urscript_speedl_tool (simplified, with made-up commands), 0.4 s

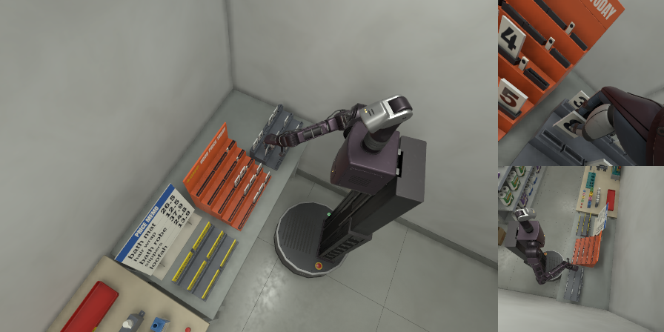R 91 1329 774, -12 99 7, -87 -14 48, 1, tips 13 30 104, 21 43 106, 6 43 106, -8 34 51, -17 33 46. Base. Camera 1483, -1 90 45, 100 1 0

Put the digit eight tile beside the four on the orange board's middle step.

speedl(in_tool([0.173, 0.084, -0.094, 0.00, 0.00, 0.00]), a=5)
rq_move(255)
set_thumb([0.000, 0.000, 0.000])
set_index([0.000, 0.000, 0.000])
set_middle([0.000, 0.000, 0.000])
set_ring([0.000, 0.002, -0.005])
set_little([-0.002, 0.003, -0.007])
set_base([0.000, 0.000, 0.000])
